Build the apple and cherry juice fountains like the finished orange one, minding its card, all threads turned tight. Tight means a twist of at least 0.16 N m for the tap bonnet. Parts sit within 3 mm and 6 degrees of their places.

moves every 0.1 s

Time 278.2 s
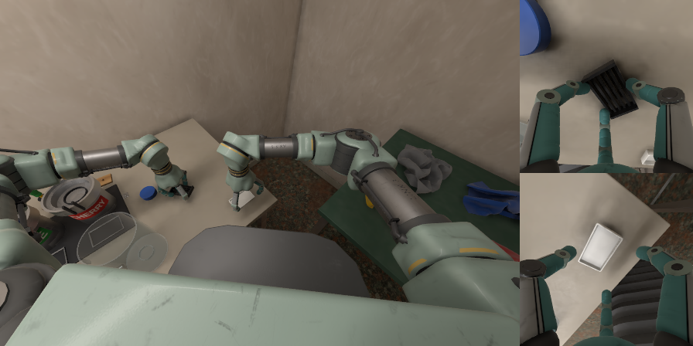C554 R486638327500600500567500426096t500444646i548528646m452528646e556573319 L421651338500600500522500598057t500540647i528480646m472480646e374566293

L501483499t500492499i498505499m502505499
L501479499t500493499i500504500m500504500
L501481499t500494499i501503500m499503500
L501487499t500495499i501502500m498502500
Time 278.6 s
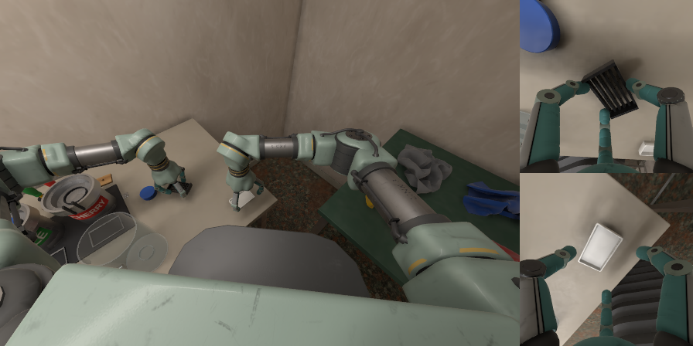C554 R486638327500600500567500426096t500444646i548528646m452528646e556573319 L421645339500600500522500598058t500541647i529480646m471480646e373563292

Li502502500m498502500
Lt500496499
Lt500495499i500503500m500503500
L501498499t500493499i498504499m501504499
Lt500492499i497505499m503505499
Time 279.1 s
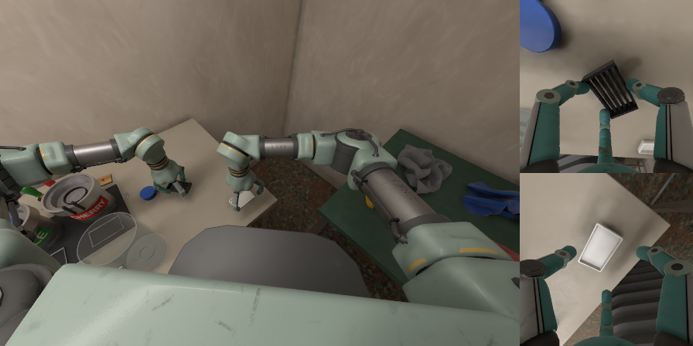C554 R486638327500600500567500426096t500444646i548528646m452528646e556573319 L421645339500600500522500598058t500541647i529480646m471480646e373563292

hold
Lt500493499i499504500m501504500
L501498499t500494499i500503500m500503500
Lt500495499i501503500m498502500
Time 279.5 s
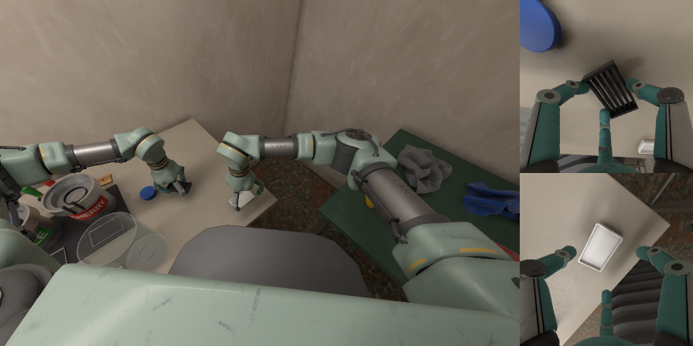C554 R486638327500600500567500426096t500444646i548528646m452528646e556573319 L421645339500600500522500598058t500541647i529480646m471480646e373562292

Lt500496499i502502500
Lm497502500
Li502502500
Ri499499500m502499500 L503494497497498499500t500494499i499504499m501504499
Rt500505500i493496500m507496500 L505485494492496498500t500492499i496505499m504505499e504491508
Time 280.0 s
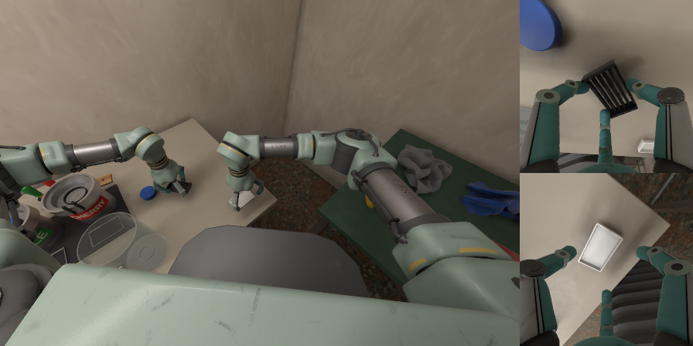C554 R486638327500600500567500426095t500444646i548528646m453528646e556573319 L421644338501600498521502598059t500541647i529480646m470480646e373562292

Rt500503500i497498500m503498500 L509478491487494496500t500490498i494506498m506506498e506489511
Rt500503500i496497500m504497500 L511475489483493494500i495506498e507490512
Rt500509500i489493499m511494499 L513477487480492493500t500493498i498505499m502504499
Rt500501500i501500500m499500500 L514480487479492493500t500494499i500504500m499502500
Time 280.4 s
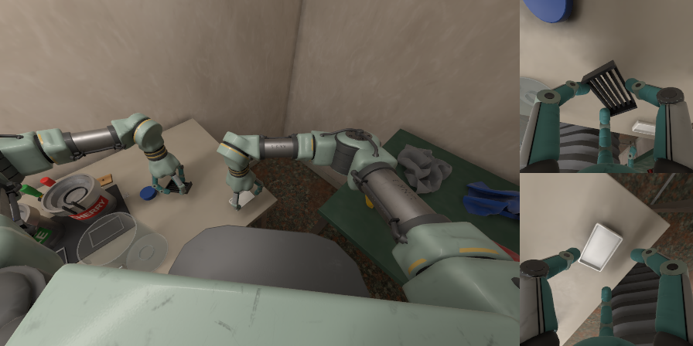C554 R486638327500600500567500426076t500452646i539523646m461523646e556573319 L424637334508597479513520597056t500540647i528480646m473481645e375559295

L515483488479492492500t500495499i501503500m497502501
L516484489479492492500t500496499i502503500m496501501
R502494501501498502500m497502500 L516485489479492491500t500497500i502503500
R504485504502495505500 L517485489479492491500i502502500m497501500
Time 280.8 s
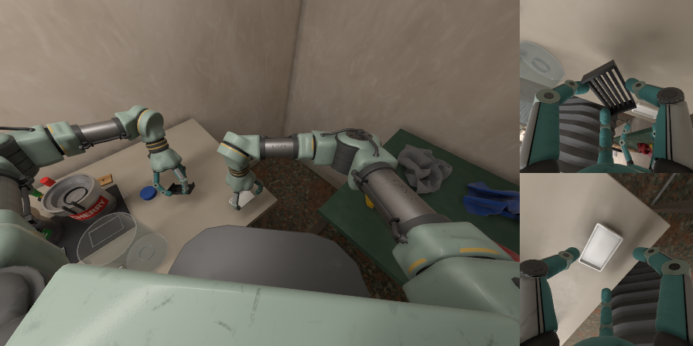C554 R486637328499600501568501427087t500448646i545526646m455526646e556573319 L430631330520588457507543590058t500540647i529480646m471481646e378559299

R507475508503492508500 L517485490479492491500i502502500
R507468511504490511500 L518484491479492491500t500497499i503502500m497500500
R507465512504489512500 L517483493480492490500
R505464512505489512500 L517483494480492490500i502502500
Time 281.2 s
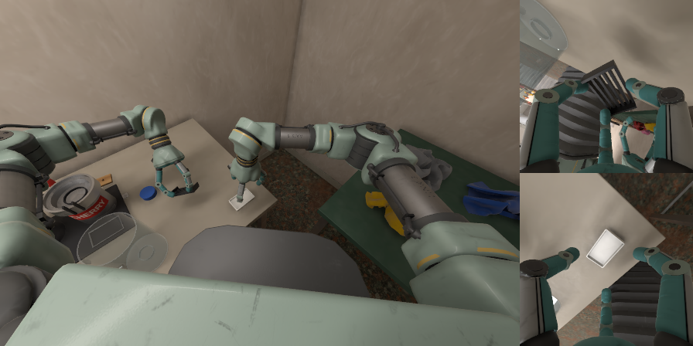C554 R488627332487599504575513435087t500448646i545526646m455526646e564570320 L436626327535572440505563578060t500540647i531480646m470481646e382561303

R504463511506489512500 L517482495480491490500t500494499i498504499m501503500
R502464510506489512500 L517481495480491489500t500491498i493507498m505505498
R501463510506489511500 L517480497481491489500t500488497i489509497m509507497
R499463510507489511500 L517479498481492488500t500491498i493506498m506505498
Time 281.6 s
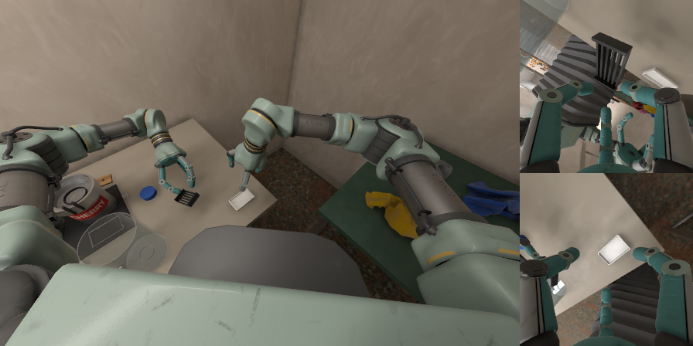C554 R488615336473596508580527447087t500448646i545526646m455526646e572565319 L442619326549551430507578562042t500531644i524486644m476486644e385564306

R498463509508489511500 L517478500481492488500t500505501i507496502m493496502
R497463508508489511500e513496498 L517478501482491487500t500508502
R497468506507491509500 L514480501485492489500i509495502
R498480504 L509487500m496498501
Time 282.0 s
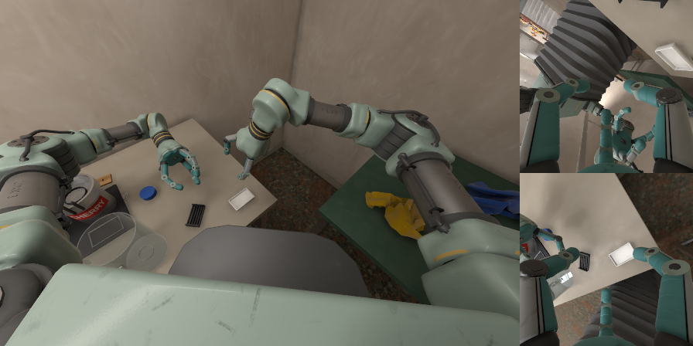C554 R486603339460591513582541459087t500448646i545526646m455526646e577563319 L447612326562529427514588546058t500537646i532481646m468481646e388568307

L504493499496498497500
hold
hold
hold
Lt500507502i506497502m494497502
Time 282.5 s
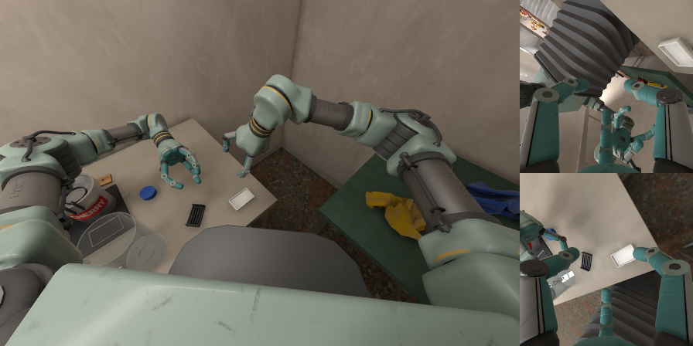C554 R486602340460591513582542460087t500448646i545526646m455526646e577562319 L448611327563526427515588544060t500538646i533481646m467481647e388569308

Lt500526502i523487501m477487501
Lt500547496i541476496m459476496
Lt500559481i550471485m452472486
Li537479484m463479484
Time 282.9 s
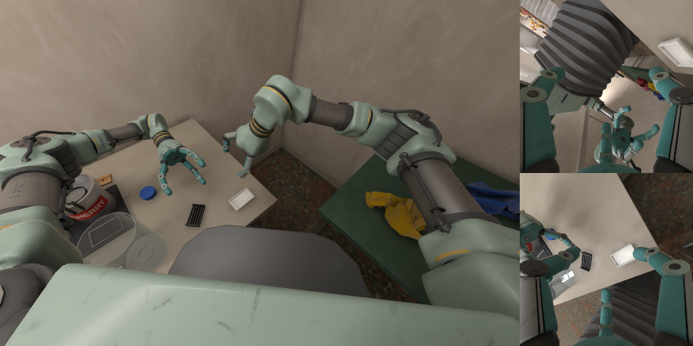C554 R486602339460591513582542460087t500448646i545526646m455526646e577562319 L447611327563526427514588544142t500585643i571459645m429459645e388569308

Lt500523486i524486484m475486484
Lt500510493
Lt500509493
hold
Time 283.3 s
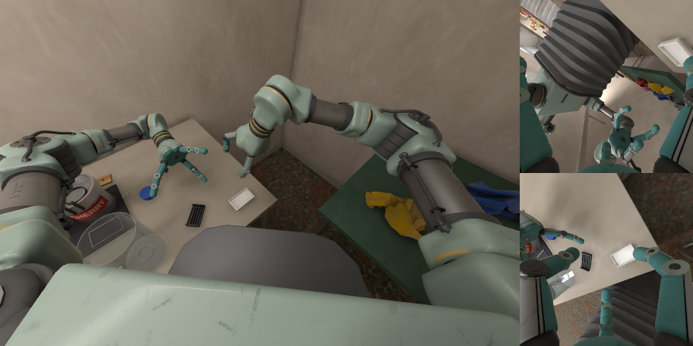C554 R486602339460591513582542460087t500448646i545526646m455526646e577562319 L447611327563526427514588544142t500608629i595445629m405445630e388569308

Lt500501498i498501502m501501501
Li493504507m507504507
Li493504507m507504507
Li492504506m508504506
